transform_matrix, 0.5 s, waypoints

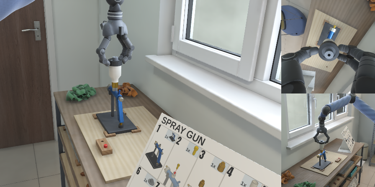R 758 -29 295, 0 0 -100, 99 13 0, 54, tips 0 -39 167, 15 37 164, -15 38 164. Camera 153 -1059 603, 55 76 -35, 82 -58 3
matrix: -0.128 0.992 -0.004 0.758 0.992 0.128 0.000 -0.029 0.001 -0.004 -1.000 0.295; gripper: 0.054; thumb: 0.000 -0.039 0.167; index: 0.015 0.037 0.164; middle: -0.015 0.038 0.164

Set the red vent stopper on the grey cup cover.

matrix: -0.130 0.991 -0.005 0.757 0.991 0.130 0.001 -0.029 0.002 -0.005 -1.000 0.293; gripper: 0.064; thumb: 0.000 -0.044 0.172; index: 0.015 0.043 0.174; middle: -0.015 0.044 0.173
